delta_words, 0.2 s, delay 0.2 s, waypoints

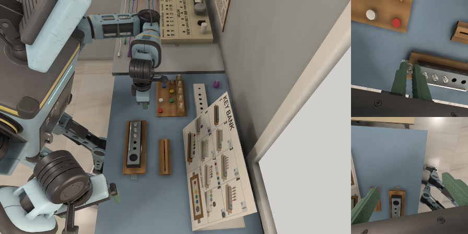R -192 616 143, 0 100 -1, -94 0 -33, 110. L -108 792 595, -1 100 0, 4 0 -100, 11. Base. Camera 920, 2 83 56, 100 -2 0

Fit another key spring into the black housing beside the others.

R left 1 tipaway 0 L left 30 near 90 tipaway 0 close 10 B500500500
